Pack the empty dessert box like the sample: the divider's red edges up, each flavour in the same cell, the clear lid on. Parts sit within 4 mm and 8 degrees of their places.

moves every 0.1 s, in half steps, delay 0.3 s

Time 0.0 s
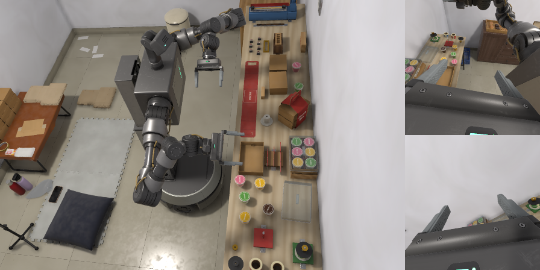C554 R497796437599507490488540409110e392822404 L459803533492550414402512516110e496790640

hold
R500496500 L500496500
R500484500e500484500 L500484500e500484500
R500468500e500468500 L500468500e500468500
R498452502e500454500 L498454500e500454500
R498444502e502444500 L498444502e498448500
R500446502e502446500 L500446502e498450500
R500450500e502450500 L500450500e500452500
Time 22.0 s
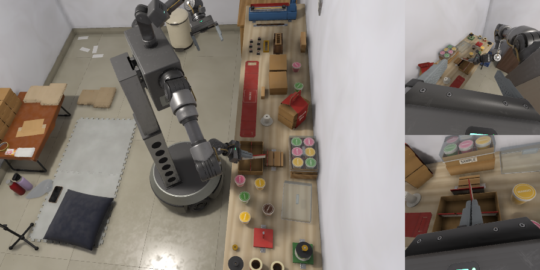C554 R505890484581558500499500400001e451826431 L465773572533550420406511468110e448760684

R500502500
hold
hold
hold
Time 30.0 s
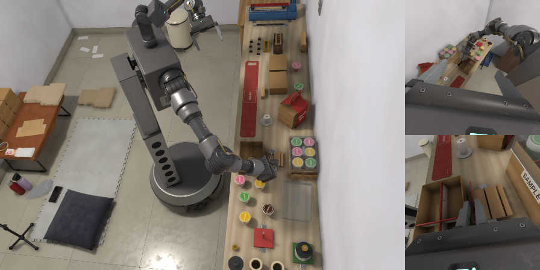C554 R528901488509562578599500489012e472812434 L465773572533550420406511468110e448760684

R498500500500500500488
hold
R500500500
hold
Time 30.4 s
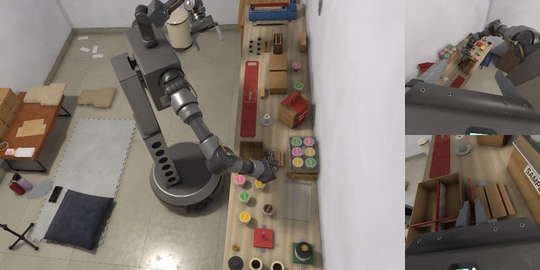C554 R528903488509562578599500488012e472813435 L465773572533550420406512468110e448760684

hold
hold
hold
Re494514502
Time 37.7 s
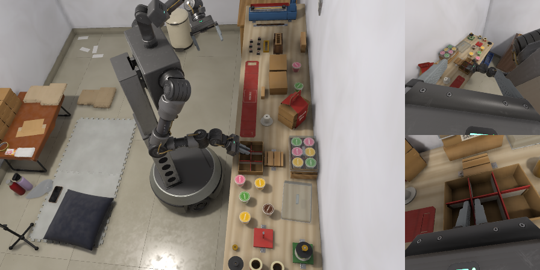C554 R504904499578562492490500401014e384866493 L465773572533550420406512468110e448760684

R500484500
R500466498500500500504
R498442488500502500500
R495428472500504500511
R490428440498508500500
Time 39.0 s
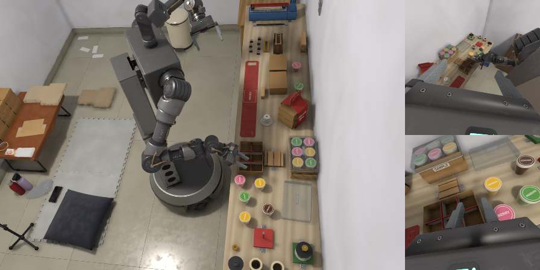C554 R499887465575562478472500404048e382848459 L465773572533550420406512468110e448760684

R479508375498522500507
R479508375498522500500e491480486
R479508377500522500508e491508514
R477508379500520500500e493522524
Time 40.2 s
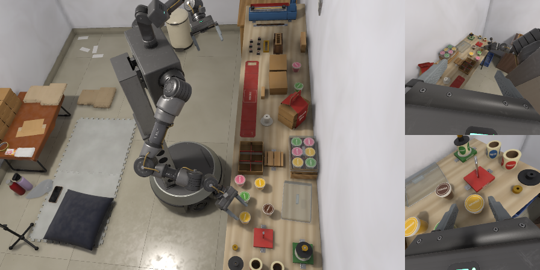C554 R490891406564562455442500418070e382838449 L465773572533550420406512468110e448760684

hold
hold
R502486510500508500500
R505474524500516500500
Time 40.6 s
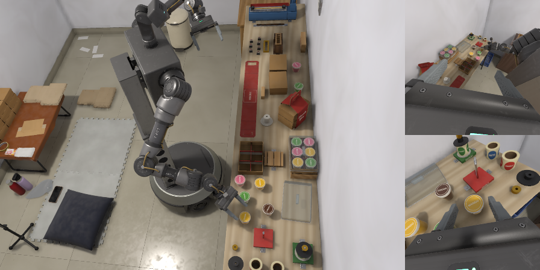C554 R490891406564561454441500419070e382838449 L465773572533550420406512468110e448760684

R512482550500526500500
R515500567500532500500
R515514569500530500500
R512518554500524500500
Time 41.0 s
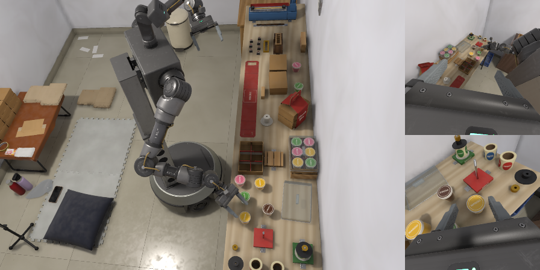C554 R491888411559561448434500425070e383842452 L465773572533550420406512468110e448760684

R505514532500514500500
hold
R498500500500502500500
hold
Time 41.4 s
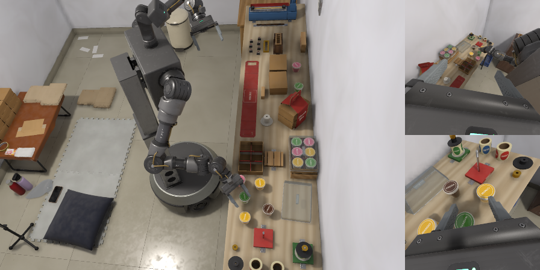C554 R493891422550562439423500437070e389856465 L465773572533550420406511468110e448760684

hold
hold
hold
hold
hold
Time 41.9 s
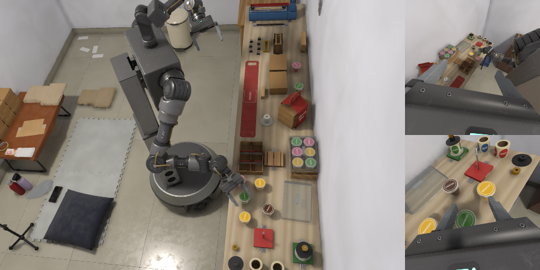C554 R493891422549562439422500437070e389857465 L465773572533550420406512468110e448760684

R497500484500492500500
R495498466500484500500
R490500446500474500500
R487500436500468500500
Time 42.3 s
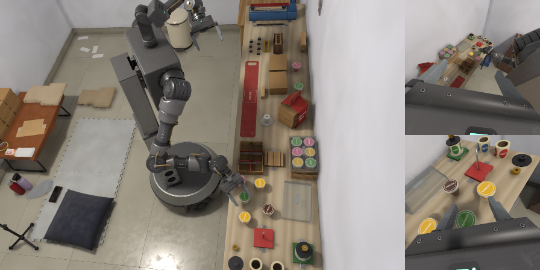C554 R493891421550561439423500436070e389856464 L465773572533550420406511468110e448760684

R488502442502468500500
R490500454502474500500
R495500476
R498498490
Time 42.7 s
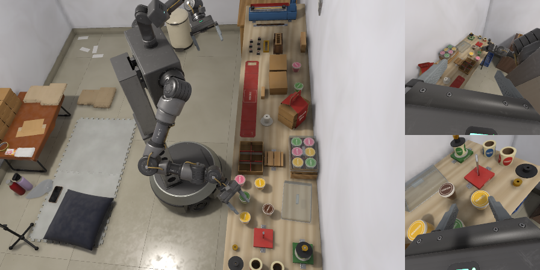C554 R491891410561561450436500423070e383842452 L465773572533550420406512468110e448760684

hold
R498498500500500500500
hold
R500500500
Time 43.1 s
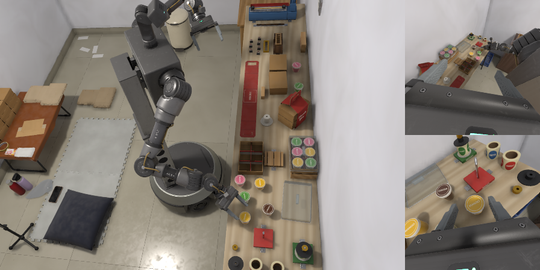C554 R490891407564561454441500419070e382838449 L465773572533550420406511468110e448760684

hold
hold
R506512494500500500496
R512524490
R517534485
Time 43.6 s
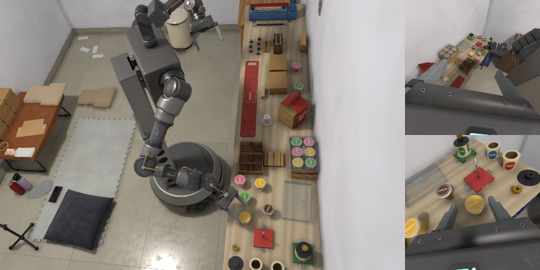C554 R490891407564562454441500419070e382838449 L465773572533550420406512468110e448760684

R519534485500500500496
R515528487
R512520492500500500496
hold
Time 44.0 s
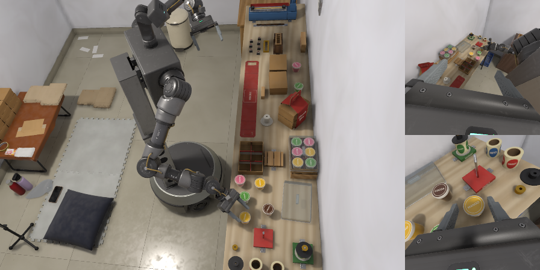C554 R493897404564562454441500419063e386841449 L465773572533550420406512468110e448760684

R502504500
hold
R500500500500500500496
hold
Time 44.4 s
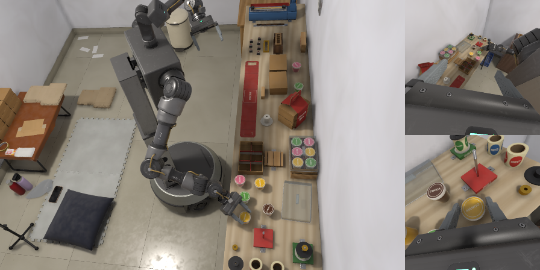C554 R495899403564562454442500419059e388842448 L465773572533550420406512468110e448760684

R498500500500500500496
hold
hold
R500500500
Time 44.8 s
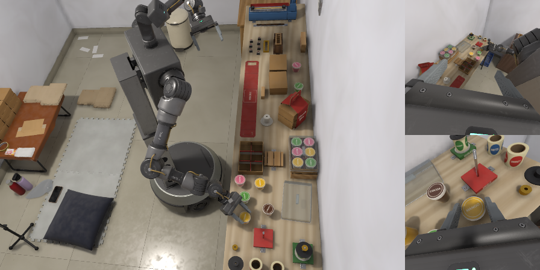C554 R495899403564562454442500419054e388842449 L465773572533550420406512468110e448760684

R500500500500500500496
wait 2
R500486500
R500470502e494492496
R505446514498496500500
R507436530500492500500
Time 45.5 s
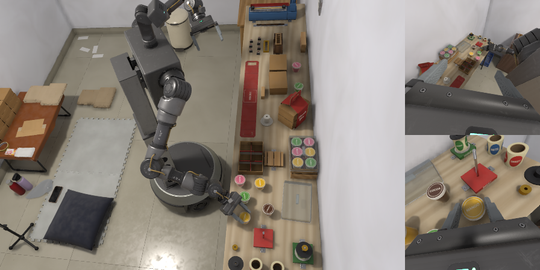C554 R495899403564562454441500419053e388842448 L465773572533550420406512468110e448760684

R516434559500486500500e486484497
R524446585500478500500e491506512
R528466605500474500500
R531484611500470500500
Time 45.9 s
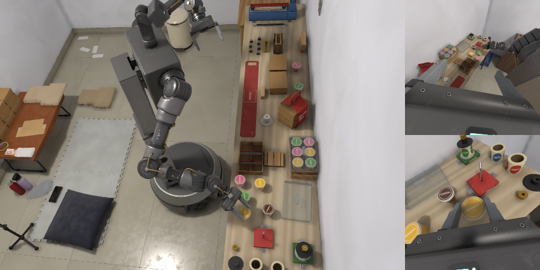C554 R496888409566562457445500416053e386838446 L465773572533550420406512468110e448760684

R533496617500468500500
R533502617500468498500
R531502617500468498500
R529502619500466500500
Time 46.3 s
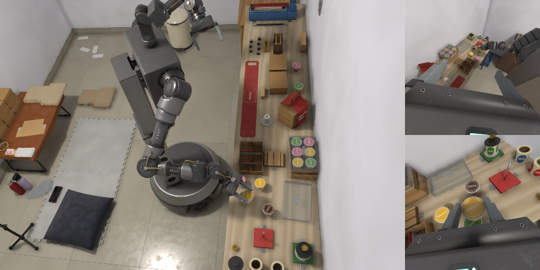C554 R502883430573562470462500407053e385840449 L465773572533550420406511468110e448760684

R529502617500466500500
R531502617502466500500
R531504615502468500500
R529502617500468500500
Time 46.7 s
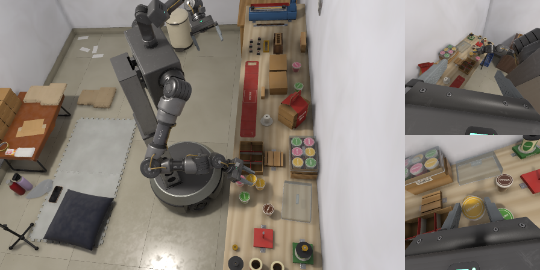C554 R507884453578561487483499401053e389844450 L465773572533550420406512468110e448760684

R527502615500472500500
R527502613500472500500e550526506
R524502597500478500500e546524506
R517502573500484500500
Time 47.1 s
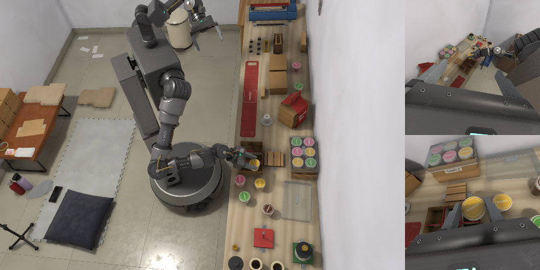C554 R512885473579561501502500400053e394848451 L465773572533550420406512468110e448760684

R508500542
hold
hold
hold
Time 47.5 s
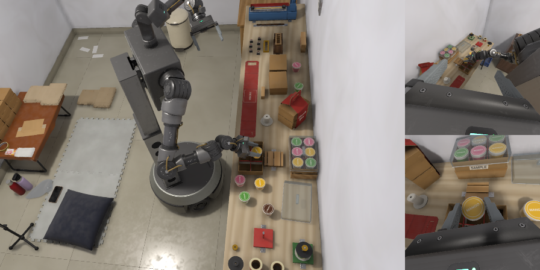C554 R516885491578561512516499401053e403854454 L465773572533550420406511468110e448760684

hold
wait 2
R500512500
R498524500
R498538500502498500500
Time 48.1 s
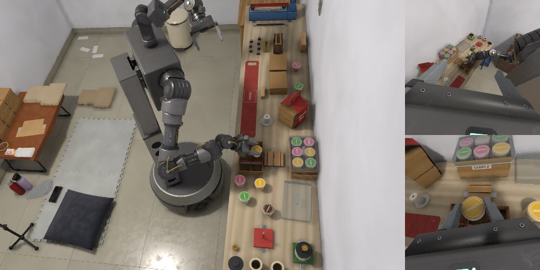C554 R516885491578561512516500401053e403854454 L465773572533550420406511468110e448760684

R498546500
R500546500
R500540502
R500530500
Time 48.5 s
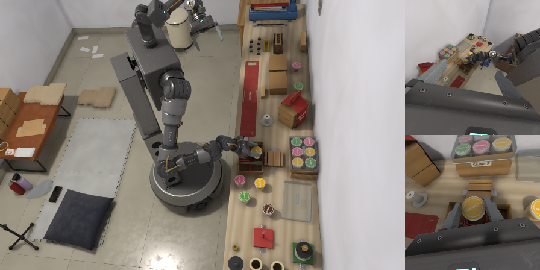C554 R516889491578561513516500401053e402856457 L465773572533550420406512468110e448760684

R498520500
R498510500
hold
R500502500500500502500
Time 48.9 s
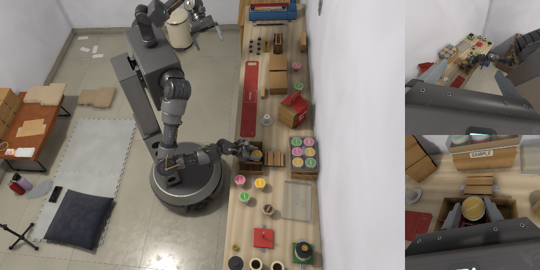C554 R516898491578561513517500401053e400859462 L465773572533550420406512468110e448760684

hold
hold
hold
R500502500500500500510
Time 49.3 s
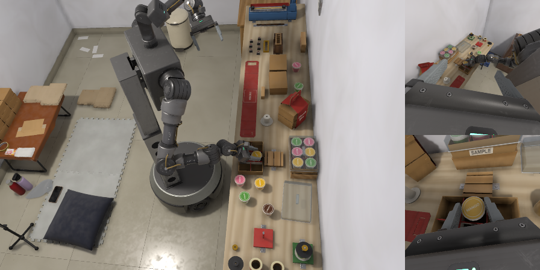C554 R516898491578562513517501401053e400859462 L465773572533550420406512468110e448760684

hold
hold
hold
hold
hold
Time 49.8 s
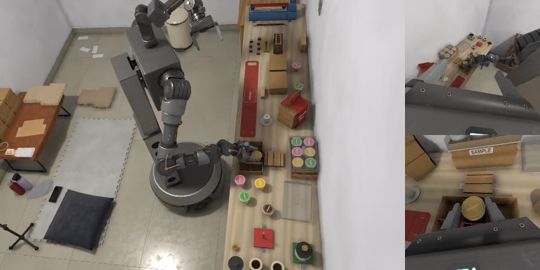C554 R516899491578562513517500401063e400859462 L465773572533550420406512468110e448760684

R500484500
R496470496
R483458481500504500500
R466456463500508500504
R447466440500512500500
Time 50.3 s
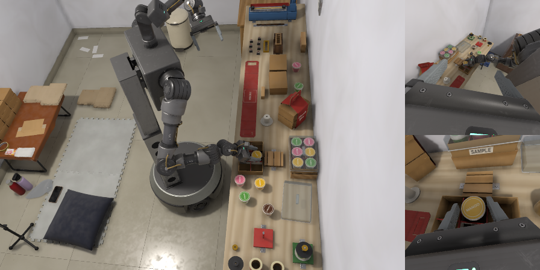C554 R516897491578562513517500401063e400858460 L465773572533550420406512468110e448760684

R433480425500516500506
R424494415500520500500
R424502415500522500500
R424506413498522498503
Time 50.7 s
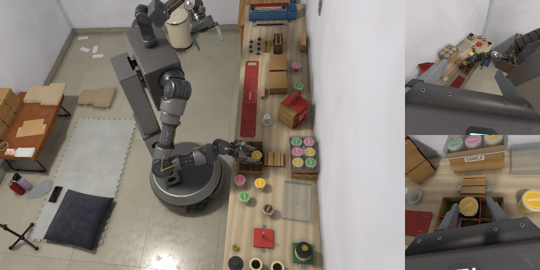C554 R509890482578562509511501401068e391849455 L465773572533550420406511468110e448760684

R426508415498520500500e423462529
R435508427498516500500e439466525
R450506446500512500500
R473504469
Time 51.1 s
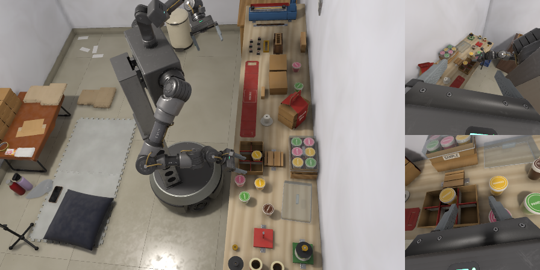C554 R494890466579562497497500400072e374841458 L465773572533550420406511468110e448760684

hold
R500500498
hold
hold
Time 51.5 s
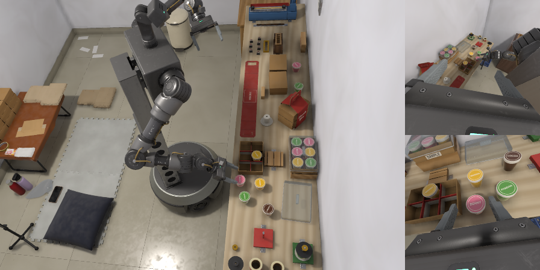C554 R486891456578562492490500401072e368837460 L465773572533550420406512468110e448760684

hold
hold
hold
R510512500500500500496
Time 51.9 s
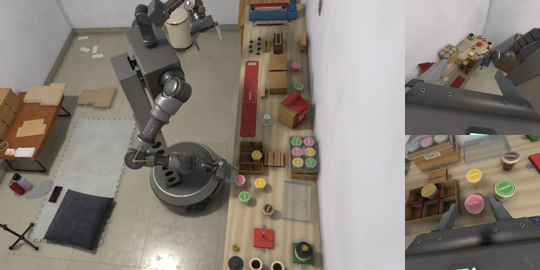C554 R486891456578562492490500401072e368837460 L465773572533550420406512468110e448760684

R518524497
R524532497
R524534495500500500496
R520530497
R514522499500500500496
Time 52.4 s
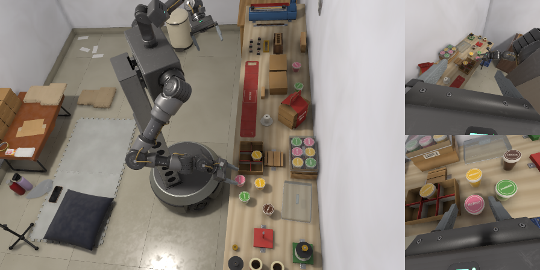C554 R488894456578562492490500401068e371840460 L465773572533550420406512468110e448760684

R506510500
R502504500
hold
R500500500500500500496
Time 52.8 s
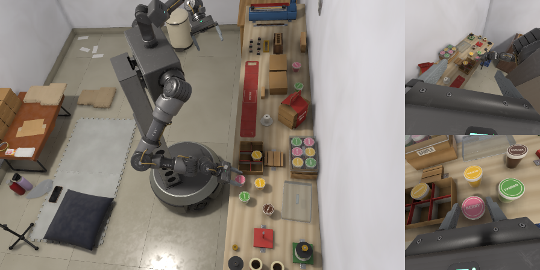C554 R492899455578562492490500401060e374844461 L465773572533550420406512468110e448760684

hold
R500500500500500500496
hold
hold
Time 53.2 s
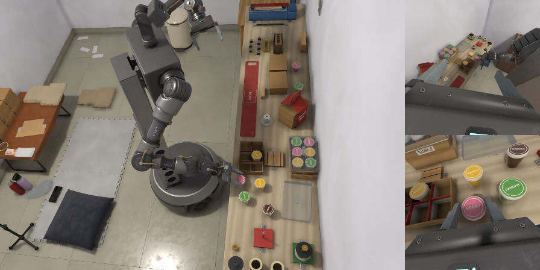C554 R492899455578562492490500401056e375844461 L465773572533550420406512468110e448760684

R500500500500500500496
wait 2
R500486500
R500472502
R500454510500498500500
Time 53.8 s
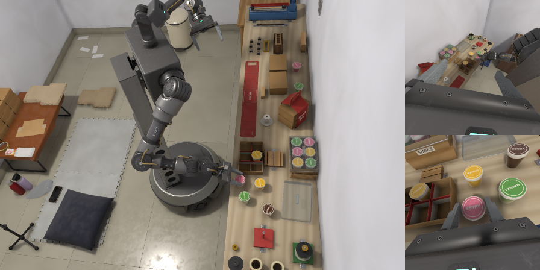C554 R492899455578562492490500401053e375844461 L465773572533550420406512468110e448760684

R505442522500494498500
R512440548500490498500
R519446573500484500500
R524464595500480500500
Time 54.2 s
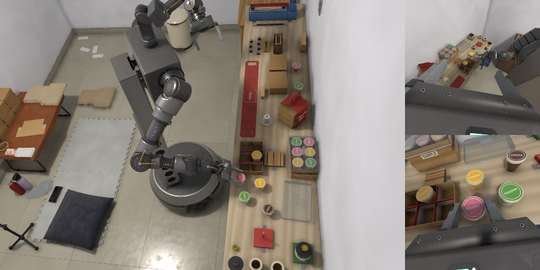C554 R492892457579562493491500400053e374840458 L465773572533550420406512468110e448760684

R526480603500478500500
R526496605500478500500
R524500603500478500500
R520504587500482500500
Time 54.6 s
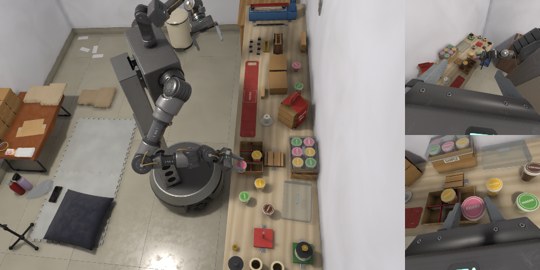C554 R496884473579561502503500400053e378842455 L465773572533550420406512468110e448760684

R515504567500486500500
R510502538
hold
hold
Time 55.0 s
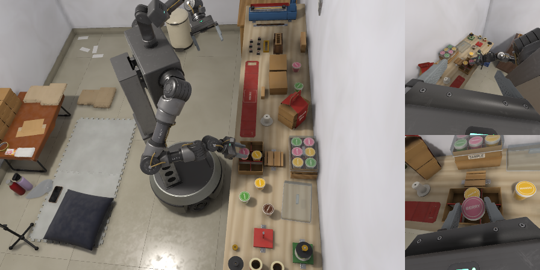C554 R500885489578562511514500401053e383848458 L465773572533550420406512468110e448760684

hold
hold
hold
hold
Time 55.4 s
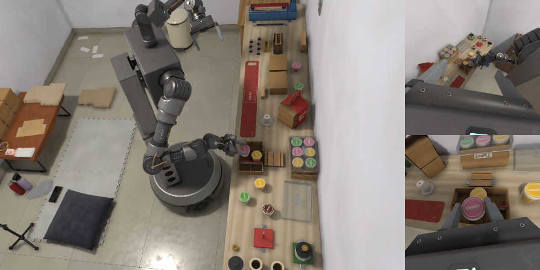C554 R500885493578562513516500401053e385851460 L465773572533550420406512468110e448760684

R498512500
R498524500
R498540500
R500546500502502500500
R500548500
R500540500
